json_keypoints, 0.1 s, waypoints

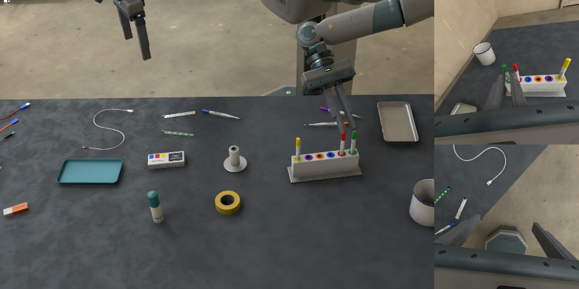R 684 91 164, 0 0 -100, 0 -100 0, 128. L 378 702 118, 16 83 -54, 96 -26 -10, 16. Camera 1103 1466 1046, -31 -66 -68, -86 49 -9
{"right": {"points": [684.4, 90.9, 283.8, 684.2, 164.7, 163.6, 684.1, 16.7, 163.9]}, "left": {"points": [358.4, 602.8, 182.5, 395.2, 697.4, 116.1, 360.8, 706.6, 119.7]}}

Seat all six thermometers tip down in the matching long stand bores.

{"right": {"points": [684.4, 91.0, 283.6, 684.3, 164.9, 163.5, 684.2, 16.9, 163.6]}, "left": {"points": [350.2, 594.9, 189.6, 392.9, 679.5, 111.9, 348.4, 698.3, 123.8]}}
